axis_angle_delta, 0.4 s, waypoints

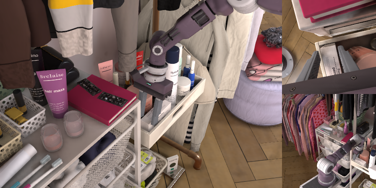R 599 208 95, -5 21 -98, 98 19 -1, 43. Camera 82 695 798, 57 -50 -65, -66 -75 0

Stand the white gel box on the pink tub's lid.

position: 0.0 -0.1 -1.4; rotation: -0.71 -0.46 -0.53 0.6
